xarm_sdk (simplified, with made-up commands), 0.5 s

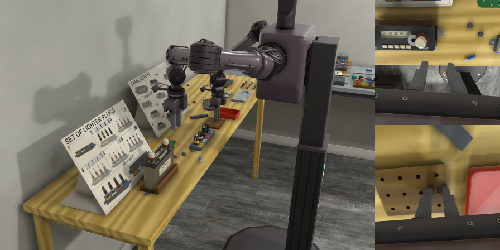R 419 -299 825, 0 0 -100, 1 -100 0, 16. L 400 278 1009, 0 0 -100, -6 -100 0, 32. Base. Camera -217 1651 1661, 35 -85 -40, -92 -39 1
right.set_servo_cartesian([419.3, -298.7, 825.4, -179.8, -0.1, 0.8])
right.set_gripper_position(127)
left.set_servo_cartesian([400.2, 277.6, 1008.8, -179.8, 0.2, -3.6])
left.set_gripper_position(244)
base.move(0.0, 0.0, 0.0)

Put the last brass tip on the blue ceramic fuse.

right.set_servo_cartesian([419.3, -299.0, 825.8, -179.9, -0.1, 0.8])
right.set_gripper_position(3)
left.set_servo_cartesian([400.1, 277.7, 1008.8, -179.8, 0.2, -3.6])
